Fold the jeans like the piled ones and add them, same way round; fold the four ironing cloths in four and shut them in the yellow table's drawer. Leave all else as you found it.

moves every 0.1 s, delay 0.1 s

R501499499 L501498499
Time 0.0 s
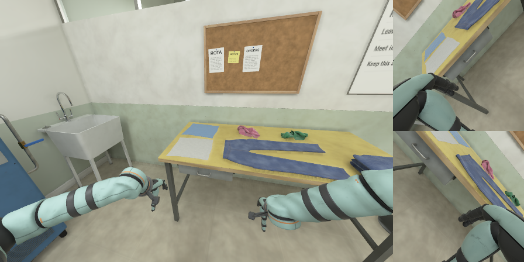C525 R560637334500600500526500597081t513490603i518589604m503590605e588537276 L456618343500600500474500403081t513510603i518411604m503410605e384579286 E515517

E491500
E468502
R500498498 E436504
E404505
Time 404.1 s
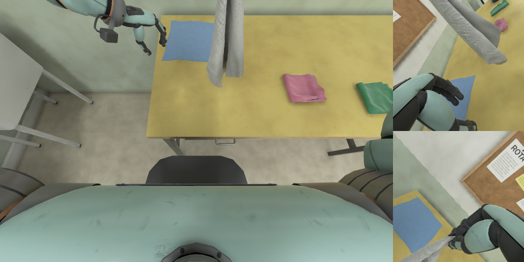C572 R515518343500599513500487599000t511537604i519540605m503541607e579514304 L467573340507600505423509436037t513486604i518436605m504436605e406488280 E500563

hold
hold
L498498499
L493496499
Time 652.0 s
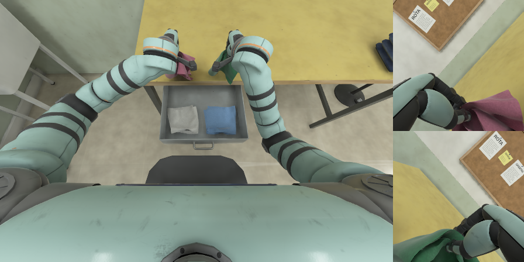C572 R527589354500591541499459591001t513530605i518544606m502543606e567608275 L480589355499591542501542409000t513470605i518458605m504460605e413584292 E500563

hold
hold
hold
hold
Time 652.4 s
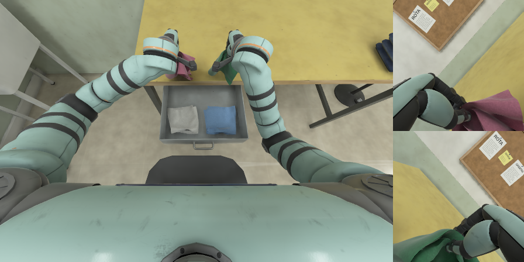C572 R527589354500591541499459591001t513530605i518544606m502543606e567608275 L480589355499591542501542409000t513470605i518458605m504460605e413584292 E500563

hold
hold
hold
hold
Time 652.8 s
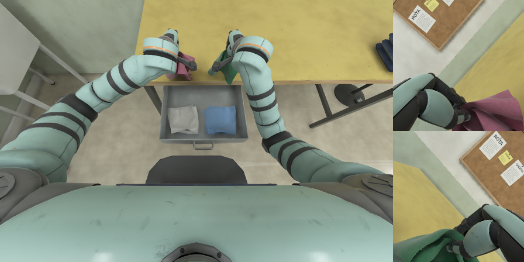C572 R527589354500591541499459591001t513530605i518544606m502543606e567608275 L480589355499591542501542409000t513470605i518458605m504460605e413584292 E500563

hold
hold
hold
hold
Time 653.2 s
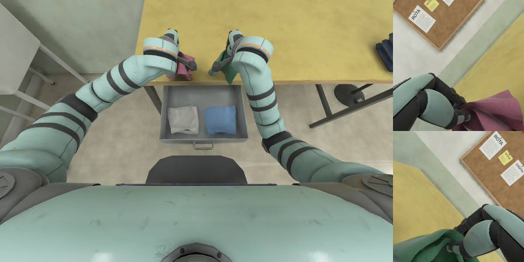C572 R527589354500591541499459591001t513530605i518544606m502543606e567608275 L480589355499591542501542409000t513470605i518458605m504460605e413584292 E500563

hold
R502500494501500500500 L502500493
R504501488 L503502488501501500500
R505501486502500500500 L504503486502501500500
R504503487502500500500 L504504486
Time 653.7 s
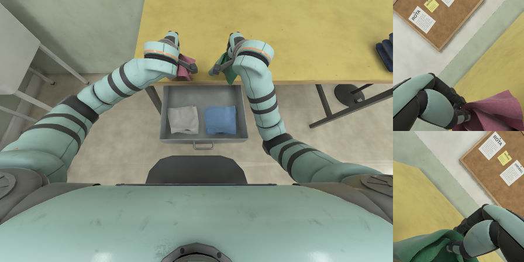C572 R528590352501591542499458591001t513530605i518544606m502543606e567609272 L480590352500590543501543410000t513470605i518458605m504460605e413586291 E500563

R504506488502500500500 L504505488501500500500
R504508490502500500500 L503508490502501500500
R502510494502500500500 L501511493
R501512498502500500500 L500514497502500500500e495501496
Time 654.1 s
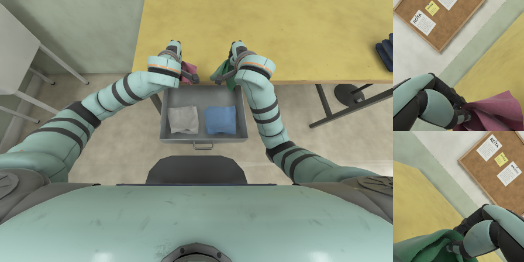C572 R530593347500589545499455589001t513530605i518544606m502543606e571611267 L482593347500589545500545411000t513470605i518458605m504460605e413589289 E500563

R500515499 L500515500e495500497
R500515500501500500500 L500515500501500500500e496501497
R500515500 L500515500501500499500e496502497
R500515500502500501500 L500515500
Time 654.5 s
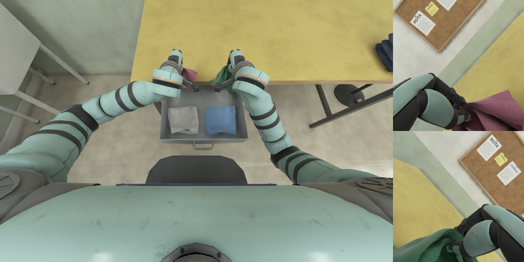C572 R530600347501588547499453588001t513530605i518544606m502543606e575613263 L482600347500588547500547412000t513470605i518458605m504460605e412590287 E500563

R500515500 L500515500501500500500
R500516500501500500500 L500515500502500500500
R500516500501500500500e508499495 L500516500
R500516499502500500500e509499495 L500516499501500500500
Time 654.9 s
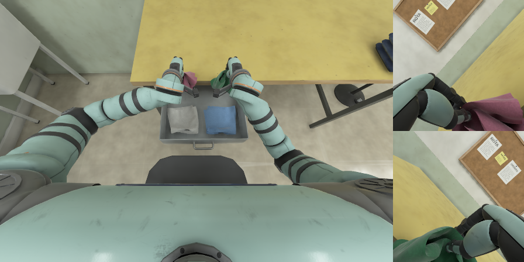C572 R530607348500587549500451587001t513530605i518544606m502543606e578613259 L482608348500587549500549413000t513470605i518458605m504460605e411592285 E500563

R500516499502500500500 L500516499502500500500
R500516499502500500500 L500515498503500500500
R500516498503500500500 L500516498503500500500e499502497
R500515496 L500515497e499501498
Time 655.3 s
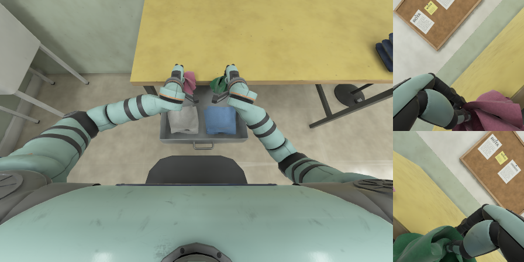C572 R530615348500586551500449586001t513530605i518544606m502543606e581613256 L482615348500586551500551414000t513470605i518458605m504460605e410594283 E500563

R500513492501500500500 L499513493501500500500
R500511488 L500511488
R500507485 L500507485
R500505484 L500505483
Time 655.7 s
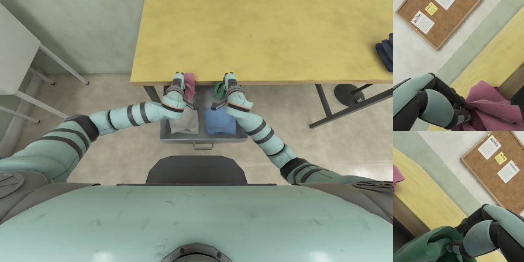C572 R530622345500585553500447585001t513530605i518544606m502543606e582614251 L482622345500585553500553415000t513470605i518458605m504460605e410596281 E500563

R500505484 L500505483
R500505484 L500505484e498505494
R500506484 L500506484
R500506485499500500500e504500490 L500506485499500500500
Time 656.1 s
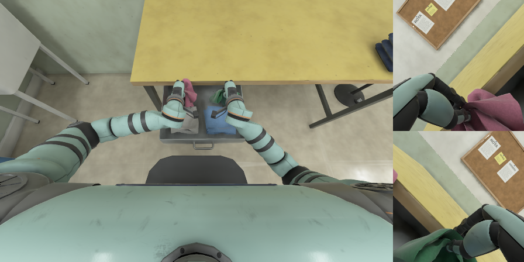C572 R530625338500585553500447585001t513530605i518544606m502543606e583616245 L482625338500585553500553415000t513470605i518458605m504460605e409599277 E500563

R500506486498500500500 L500506485498500500500
R500506485497500500500 L500506486497500500500
R500506486497500500500 L500506486497500500500
R499506487498500500500 L500506487498500500500
